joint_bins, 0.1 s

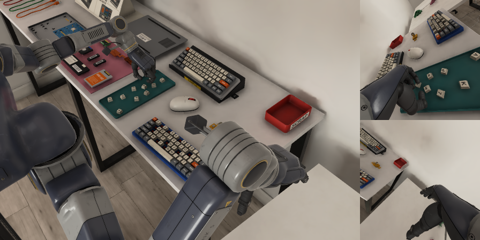R joints 97 76 -39 99 85 -105 -6, 334 -489 366, 0 0 -100, 100 0 0, 96, tips 15 -12 123, 21 106 124, 4 106 125, -13 107 122, -28 104 102. L joints 34 60 -55 34 84 -78 -87, 601 267 29, 0 0 -100, -27 96 0, 11, tips 18 -28 106, 18 -66 107, 6 -43 74, -10 -40 66, -21 -39 60. Torso joints 622. Base. Camera -2 -676 920, 44 55 -71, 74 -67 -5

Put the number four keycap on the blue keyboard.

128 128 128 128 128 128 128 255 128 128 128 128 128 128 128 128 128 128 128 128 128 128 128 128 128 128 128 128 128 128 31 128 128 128 128 128 128 128 128 128 128 128 128 128 128 128 128 128 128 128
